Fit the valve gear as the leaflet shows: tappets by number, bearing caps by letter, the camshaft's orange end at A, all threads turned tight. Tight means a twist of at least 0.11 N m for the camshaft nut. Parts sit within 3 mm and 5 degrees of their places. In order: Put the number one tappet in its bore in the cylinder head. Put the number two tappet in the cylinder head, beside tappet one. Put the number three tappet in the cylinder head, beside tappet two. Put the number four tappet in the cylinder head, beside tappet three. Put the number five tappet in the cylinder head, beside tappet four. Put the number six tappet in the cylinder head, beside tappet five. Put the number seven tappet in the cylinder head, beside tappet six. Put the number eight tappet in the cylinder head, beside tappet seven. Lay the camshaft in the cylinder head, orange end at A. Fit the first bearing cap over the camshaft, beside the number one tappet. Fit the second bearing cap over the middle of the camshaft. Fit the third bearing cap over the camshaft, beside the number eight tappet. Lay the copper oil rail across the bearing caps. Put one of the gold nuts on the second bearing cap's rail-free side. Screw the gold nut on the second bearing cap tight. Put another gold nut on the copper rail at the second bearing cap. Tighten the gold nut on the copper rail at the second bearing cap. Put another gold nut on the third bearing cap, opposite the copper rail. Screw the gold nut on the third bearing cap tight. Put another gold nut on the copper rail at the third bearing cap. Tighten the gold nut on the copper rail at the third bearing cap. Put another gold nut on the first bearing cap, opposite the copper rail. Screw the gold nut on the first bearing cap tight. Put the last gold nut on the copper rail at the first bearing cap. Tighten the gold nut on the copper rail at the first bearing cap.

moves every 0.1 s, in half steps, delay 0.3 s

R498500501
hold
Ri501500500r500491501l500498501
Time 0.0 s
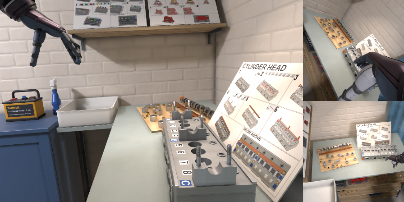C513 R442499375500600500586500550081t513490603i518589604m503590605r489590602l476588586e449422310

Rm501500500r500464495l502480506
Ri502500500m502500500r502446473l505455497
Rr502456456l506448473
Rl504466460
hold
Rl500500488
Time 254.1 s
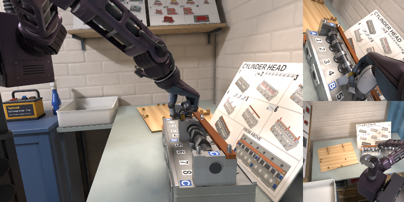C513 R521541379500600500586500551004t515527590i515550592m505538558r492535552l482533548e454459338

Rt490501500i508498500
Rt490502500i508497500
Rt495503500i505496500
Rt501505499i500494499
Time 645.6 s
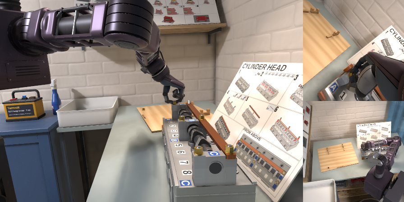C513 R520543427501600500595499531002t514528590i516549592m506537553r491535547l482535543e492483353

R497500497500506500500
hold
hold
R497498500500500500500
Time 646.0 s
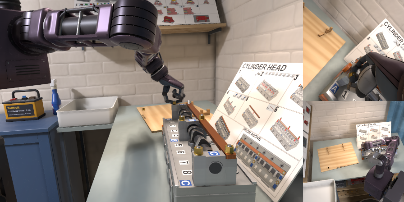C513 R520543427500600500599500517002t513528590i516549592m506537553r491535547l482535543e494483356

hold
hold
Rt505521485r500501499
hold
R497498500500500500500
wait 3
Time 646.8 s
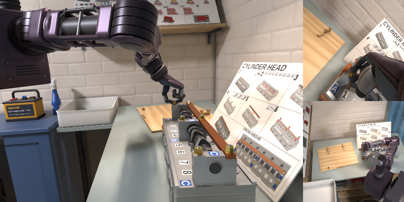C513 R520543427501600501599499516002t513528590i516549592m506537553r491536547l482535543e494484356

Rt503514492i502486491
Rt500503499i500497499
Rt500498500i500502500
Rt500496500i499504500
Rt500493501i499508500m500500501r500499501l500500501
Rt501494500i499507499m500499505l500499503
Rt501497500i499504499m500499506r500500504
Rt501500499m500499506r500499503l501498504
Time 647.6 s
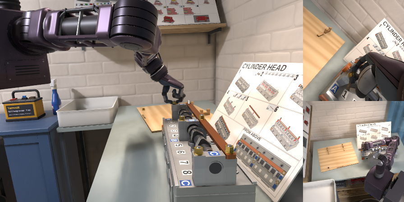C513 R520542427501600501599499516005t513526590i516551592m506537553r491536547l482535543e494484356

Rt500501500m500500505r500499506l500500503
Rt500501500i500499500
Rr500499504l500500501
Rr500500502l500500501
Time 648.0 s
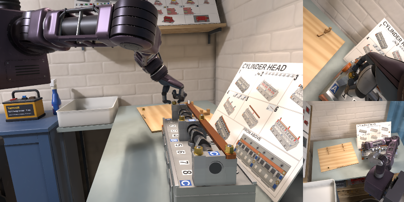C513 R520542427501600501599499516013t514521590i515557591m506536559r492535550l482534546e494484356

hold
R498500501l501499502
R498500501498488501500t500501500l501500501
R497500500498472501500l501500501
R499500498500464500500
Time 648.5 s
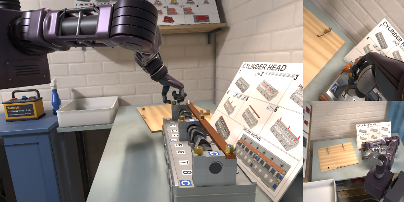C513 R520542427501600501599499516011t514522590i515556591m506536562r492534555l481534549e494484356

R499500498500462500500
R498500501500464500500
R500500503500464500500
R500498503500462500500
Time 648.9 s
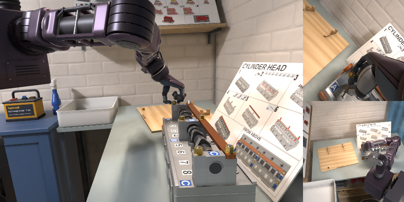C513 R520543427500600500595500531011t514523591i515556591m506536562r492534555l482533550e492483353

R498498501500462500500
R498498501500464500500
R498500501500464500500
R498500501500464500500
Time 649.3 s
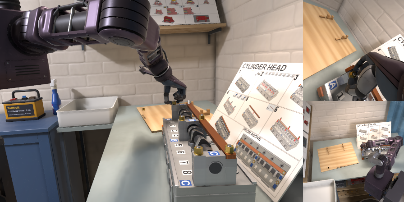C513 R520543427500600500583500555011t514523591i515556591m506536562r492534555l482533550e490481349

R498500501500464500500
R498500501498462501500
R497500503498462501500
R498500501500464500500
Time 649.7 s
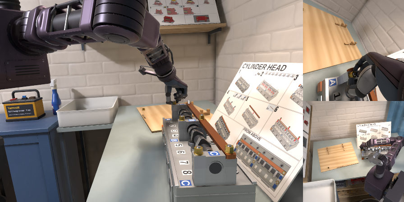C513 R520543427500600500566500575011t514523591i515556591m506536562r492534555l482533550e488480347

R498500501500464500500
R498500501500462500500
R498500504500462500500
R498500504500474500500
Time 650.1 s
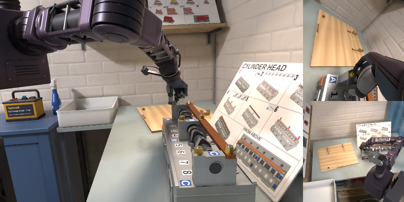C513 R520543427500600499544501590011t514523590i515556591m506536562r492534555l482533550e488480347

R498498501
hold
hold
hold
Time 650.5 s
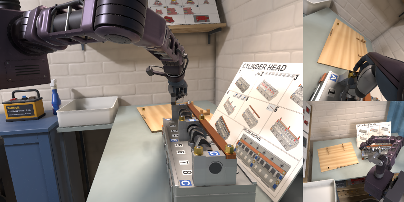C513 R520543428500600499522501598011t514523590i515556591m506536562r492534555l482533550e489480348

Rt500504500i500495500
hold
Rt500504500
Ri500495500
hold
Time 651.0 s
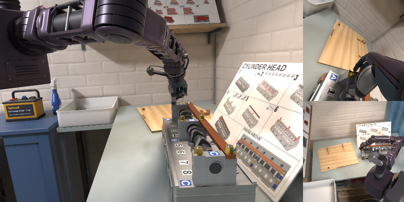C513 R520543427500600499521501598010t514524591i514555591m506536562r492534555l482533550e489480348

Rt500498500i500499500
Rt501505496i501494496m500500499r500500499l500500499
Rt502514492i503486491m500500498r500500497l500500498
Rt503521487i505480485m500500497
Rl500500498
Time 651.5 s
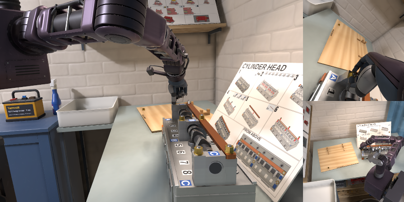C513 R520543428500600499521501598005t514526591i515550592m506536562r492534555l482533550e489480348

R497500500500502500500t503521487i505479485m500500497r500500498l501500498
R497500500500510500500r500500498
R498500501500516500500m500500497r500500498l501500498
R498500501500518500500t503521486r500500498l500500498
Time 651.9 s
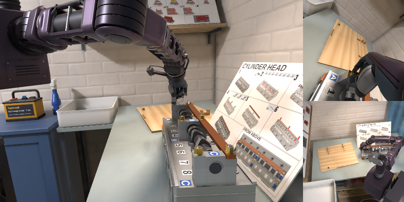C513 R520543428500600499521501598002t515528590i515550591m506536559r492534553l482533548e489480348

R497500500499518498500
R497500500499518498500i505479484m500500498r500500498l500500498
R500500500500518500500
R500500500500520500500
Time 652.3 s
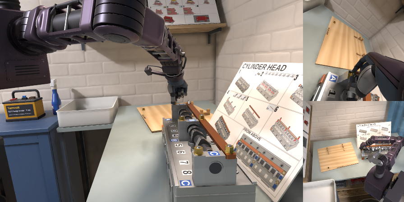C513 R520543428500600499531501595002t514528590i515549592m506536556r492534550l482533545e488480347

R499500498500520500500m500501498r500501499l500501499
R499500498500518500500
R500500500500516500500
R500500500500512500500
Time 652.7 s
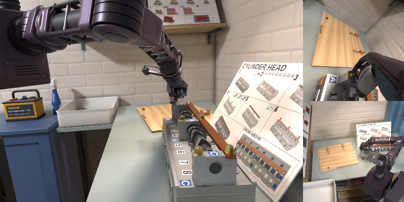C513 R520543428500600499544501590002t513528590i515549592m506536554r492534549l482533544e488480347

R500500500500510500500r499501499l500501499
R500500500497508500500
R498500501500498500500
hold
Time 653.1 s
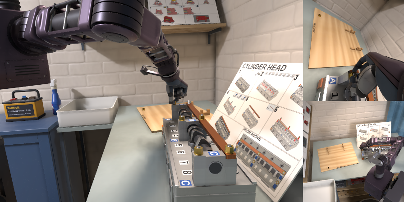C513 R520543428500600500552500585003t513528590i516550592m506537553r492535548l482534543e488480347

hold
hold
hold
R497500500500508500500
